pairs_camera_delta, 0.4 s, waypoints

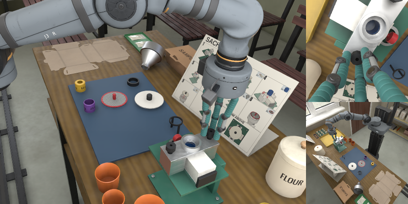R 152 75 728, -7 80 60, -98 4 -17, 23. Base. Camera 710, 7 -80 -60

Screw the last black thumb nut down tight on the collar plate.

position x=-1 y=-1 z=-1 rotation rx=-2.9 ry=+35.4 rz=+26.9 grip=-12
